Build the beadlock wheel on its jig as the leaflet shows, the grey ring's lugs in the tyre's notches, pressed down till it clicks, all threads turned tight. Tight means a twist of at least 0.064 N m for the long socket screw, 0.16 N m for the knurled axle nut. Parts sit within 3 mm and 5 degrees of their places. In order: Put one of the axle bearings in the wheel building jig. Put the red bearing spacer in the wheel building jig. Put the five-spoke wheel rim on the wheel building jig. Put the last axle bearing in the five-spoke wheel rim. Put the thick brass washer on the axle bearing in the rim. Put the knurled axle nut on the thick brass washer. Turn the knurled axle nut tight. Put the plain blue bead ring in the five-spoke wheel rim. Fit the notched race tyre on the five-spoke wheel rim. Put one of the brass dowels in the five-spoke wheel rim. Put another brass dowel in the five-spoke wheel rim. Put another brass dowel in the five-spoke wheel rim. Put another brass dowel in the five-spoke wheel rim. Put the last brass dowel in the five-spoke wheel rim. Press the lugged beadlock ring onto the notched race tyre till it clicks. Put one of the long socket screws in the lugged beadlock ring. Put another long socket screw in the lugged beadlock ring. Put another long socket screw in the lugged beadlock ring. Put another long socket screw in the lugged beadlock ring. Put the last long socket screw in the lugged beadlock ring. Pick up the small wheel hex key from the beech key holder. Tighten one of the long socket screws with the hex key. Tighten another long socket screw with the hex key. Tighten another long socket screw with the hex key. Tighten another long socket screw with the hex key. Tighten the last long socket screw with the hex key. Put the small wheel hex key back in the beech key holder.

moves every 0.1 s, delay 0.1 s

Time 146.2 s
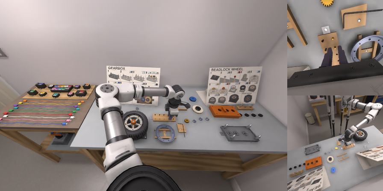C542 R545651359500600499498499400018e461572331 E500542

R499508500
hold
hold
hold
hold
R500500500500500500482
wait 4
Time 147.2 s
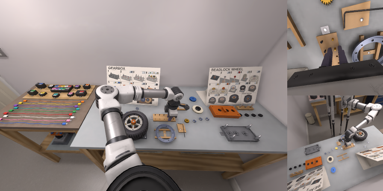C542 R545653359500600500498500400018e461574331 E500542

hold
hold
hold
R500497500500494500500
R500490500500484500500e498498499
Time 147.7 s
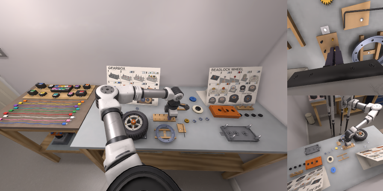C542 R545653359500600500498500400004e461574331 E500542

R493481497500476500500
R480472490500474500500
R469467485500474500500
R465468483499474500500
R463472482499474500500
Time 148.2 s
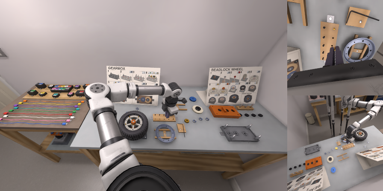C542 R537642356500600500537500407004e452568326 E500542

R461477481499474500500
R458482480499474500500
R457485480500474500500
R456490479500474501500
R456495479499474501500
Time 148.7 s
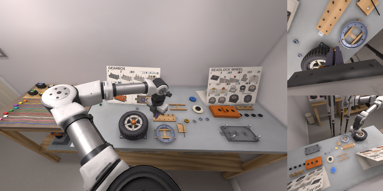C542 R515630346501600500577499436004e433558309 E500542

R455499479499474500500
R455500478500474500500
R456502479500474500500
R459505480499475500500
R470510486499480500500
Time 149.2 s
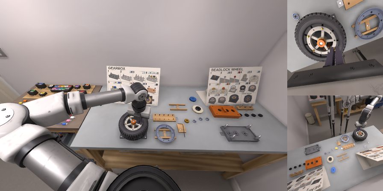C542 R491629334501600500598499480004e418554283 E500542

R486515494
R497514499500498501500
hold
R500501500
hold
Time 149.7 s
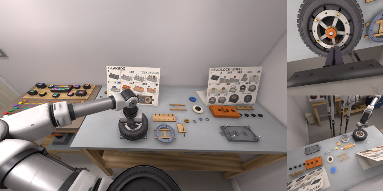C542 R483635331500600499600500498004e415555275 E500542

hold
R500501500
R499502500
R499503500
R500504500
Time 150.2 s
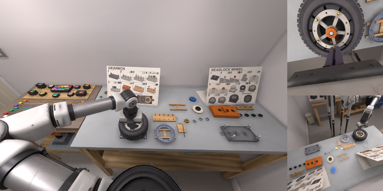C542 R483635331500600500600500498004e415556275 E500542

R501504500
R500504500
R500504500
hold
hold
R500506500
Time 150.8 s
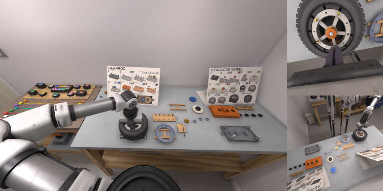C542 R483636331500600500600500498004e415556276 E500542

R500510500
R500513500
R500514500
R500513500
R500511500e498509501
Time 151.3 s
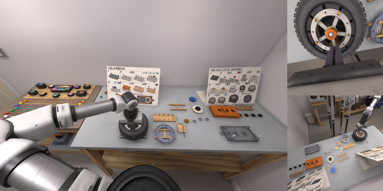C542 R483638332500600500600500498004e415557277 E500542

R499504499
R499497499
R500496499
R500496500
hold
hold
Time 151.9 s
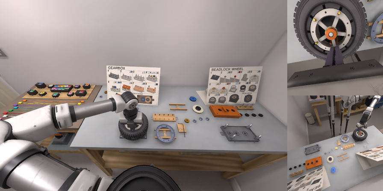C542 R483638331500600500600500498004e414558276 E500542

R500499500500503500500
R500502500500505500500
R500507500500504500500
R500512500
R500513500
R500511500
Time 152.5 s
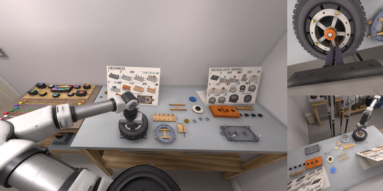C542 R483638332500600500600500493004e414558277 E500542

R500504500
R500497500
R500496500
R500496499
hold
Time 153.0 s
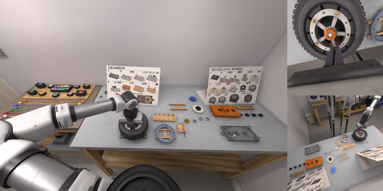C542 R483638331500600499600500493004e414558276 E500542

hold
R500496499500500500514
hold
hold
hold
hold
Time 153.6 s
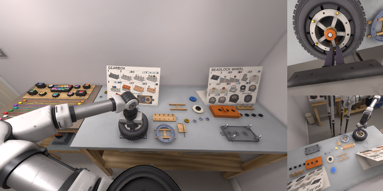C542 R483637331500600500600500492014e414557276 E500542

hold
R500498500
R500491500
R503490500
R510494500
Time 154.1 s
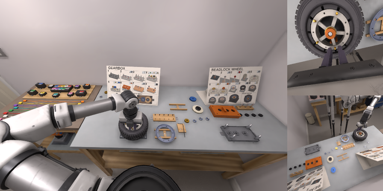C542 R483635331500600500600500492018e415556275 E500542

R511501499
R506505499
R501509500
R500514500
R500515500
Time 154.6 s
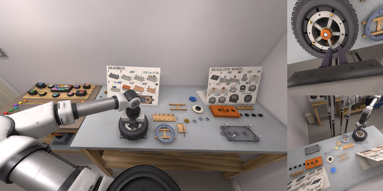C542 R486636331500600500600500493018e416556278 E500542

R500518501
R499519502
hold
R500502502500500500500
hold
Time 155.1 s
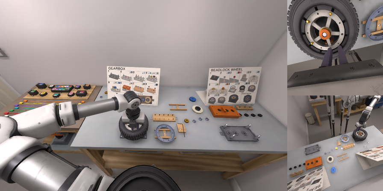C542 R487637331502600499600498492018e415558279 E500542

hold
R500503500
hold
hold
R500498500
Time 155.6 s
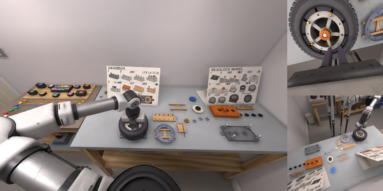C542 R487636331502600499600498492018e415557278 E500542

R502493501500499501500
R515491507
R531492514500499501500
R542496519500499500500
R545500521500499500500
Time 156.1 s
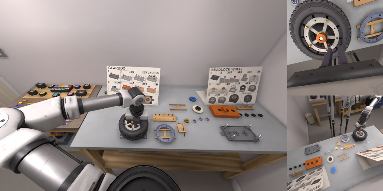C542 R493633333501600499600499494018e419555286 E500542

R546502520
R546502520501499500500
R546506520501499500500
R545510520500499500500
R544513520500499500500
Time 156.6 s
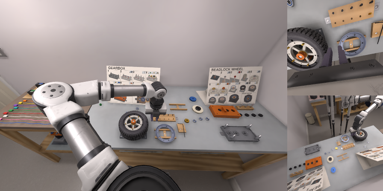C542 R518634344500600499600500495018e436555310 E500542

R543514520
R543516519501499500500
R543519519501498500500
R541522519
R538523517500499500500
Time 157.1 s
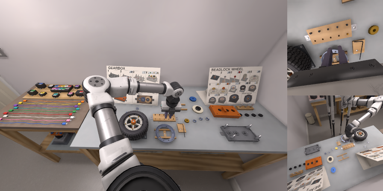C542 R542642354500600499600500498018e458561328 E500542

R524520511
R509515504
R500512501e501511502
R499512500
R499509500
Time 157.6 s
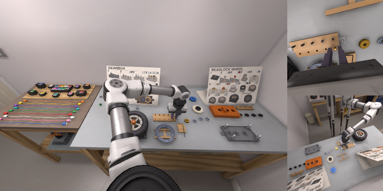C542 R552652359499600499600501499018e470569334 E500542

hold
hold
hold
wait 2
R501498500
R502496500501500499500
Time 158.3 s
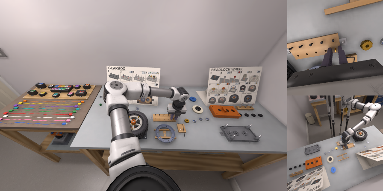C542 R552655359500600499600500499018e469570334 E500542

R501496500
hold
R500500500
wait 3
R500500500500500500481
hold
hold
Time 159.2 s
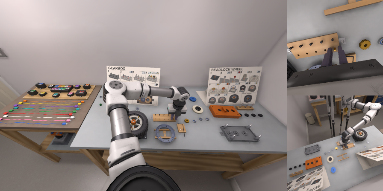C542 R553653359500600500600500499018e469570334 E500542

hold
hold
hold
R500496500500495500500
R500490500500486500500
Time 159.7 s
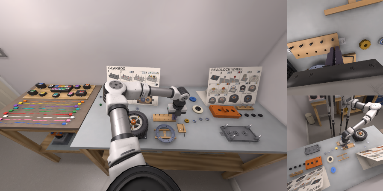C542 R553653359500600500600500499004e469570334 E500542

R492481497500479500500
R478471491500476500500
R466466487500476500500
R461468485499477500500
R458474485499477500500
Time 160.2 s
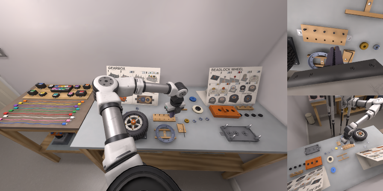C542 R544642356500600501594499534004e460561329 E500542

R455480484499477500500
R452484483499476500500
R451486482499476500500e460495463
R451489482500477500500e460507462
R451494482500477501500e462504459
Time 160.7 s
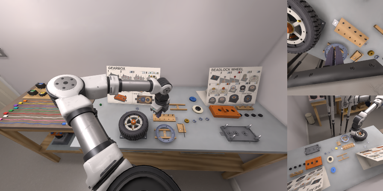C542 R520631347501600500570499571004e439552312 E500542

R452499483499477501500
R455503484499477500500
R466509488500482500500
R483515494500491500500
R497514499
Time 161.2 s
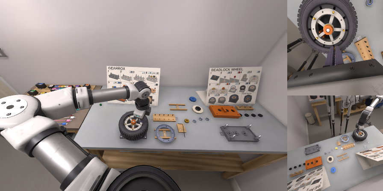C542 R496631339500600500536500593004e422553290 E500542

R501507501
hold
hold
R500500500
R500501500
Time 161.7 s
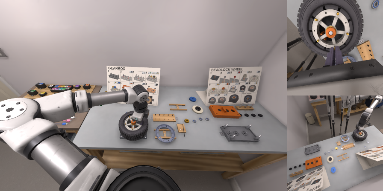C542 R495634339500600500534500594004e422554290 E500542

R499502500
R499502500
R499503501
R500504501
R500504500
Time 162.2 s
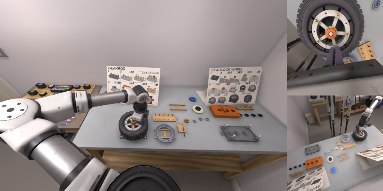C542 R495636339500600500535500594004e421555290 E500542

R500504500
hold
hold
hold
R500506500
R500510500
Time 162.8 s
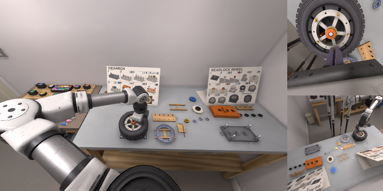C542 R495636339500600500535500594004e421555291 E500542

R500513500
R500515500
R500514500
R500511500
R500504500
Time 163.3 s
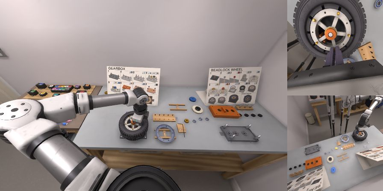C542 R495638339500600501535499594004e421556292 E500542

R500498500
R500497500
hold
hold
R500497500500500500514
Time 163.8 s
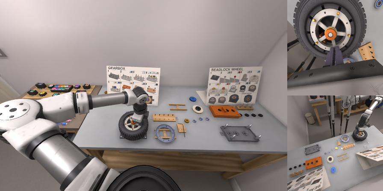C542 R495638339501600500535500594004e421556291 E500542

hold
hold
hold
hold
R500501500
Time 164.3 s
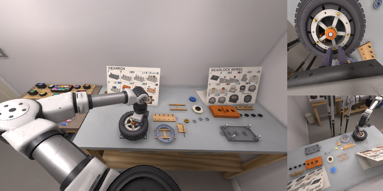C542 R495637339501600500535500594018e421556291 E500542

R500497500500507500500
R500492500500521500500
R510489499500531501500
R527490496500533501500
R541494494500533500500
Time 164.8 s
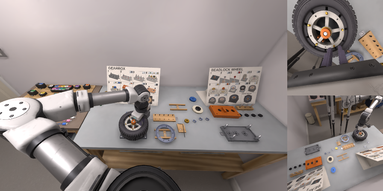C542 R498634339500600500563500578018e422555291 E500542

R547500493500534500500
R547508493500534500500e526512539
R546517494500533500500
R544524494500533499500
R543527494500533499500
